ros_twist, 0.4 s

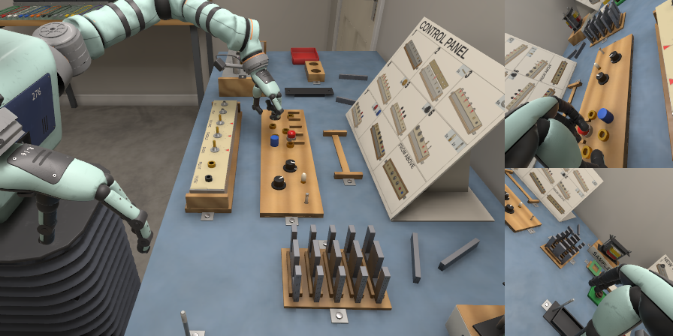R 398 -331 196, 0 0 -100, 100 0 0, 81, tips 13 -10 103, 18 89 104, 3 90 105. L 583 201 49, -2 0 -100, -71 70 1, 17, tips 14 -18 91, 14 -60 92, 6 -37 62. Base. Camera 563 -573 457, -2 81 -59, 100 1 -1

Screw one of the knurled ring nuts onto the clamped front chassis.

right_twist: {linear: {x: 0.000, y: -0.001, z: 0.000}, angular: {x: 0.00, y: 0.00, z: 0.00}}
right_gripper: {position: 0.081}
right_thumb: {thumb_x: 0.000, thumb_y: 0.000, thumb_z: 0.000}
right_index: {index_x: 0.000, index_y: 0.000, index_z: 0.000}
right_middle: {middle_x: 0.000, middle_y: 0.000, middle_z: 0.000}
left_twist: {linear: {x: 0.049, y: -0.039, z: -0.080}, angular: {x: 0.02, y: -0.01, z: -0.06}}
left_gripper: {position: 0.017}
left_thumb: {thumb_x: 0.000, thumb_y: 0.000, thumb_z: 0.000}
left_index: {index_x: 0.000, index_y: 0.000, index_z: 0.000}
left_middle: {middle_x: 0.000, middle_y: 0.000, middle_z: 0.000}
cmd_vel: {linear: {x: 0.000, y: 0.000}, angular: {z: 0.000}}
